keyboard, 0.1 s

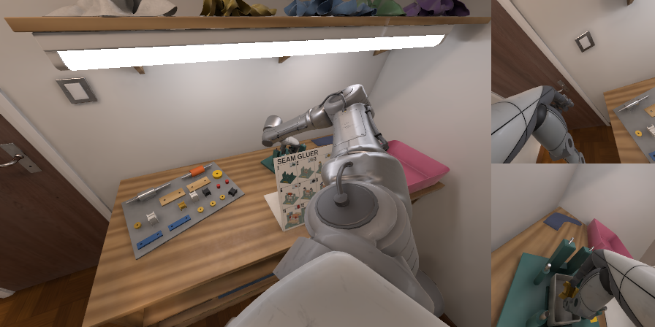R 238 584 734, 3 100 0, 99 -3 15, 12, tips 15 30 134, 16 67 136, 7 49 68, -11 47 60. L -510 215 225, 0 100 0, 70 0 -72, 104, tips 9 10 133, 25 -112 135, 6 -113 135, -11 -113 131. Base. Head -44 41. Camera 653, 0 66 75, 100 0 0

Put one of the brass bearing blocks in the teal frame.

R> a1 r4 x12 thumb -1 0 1
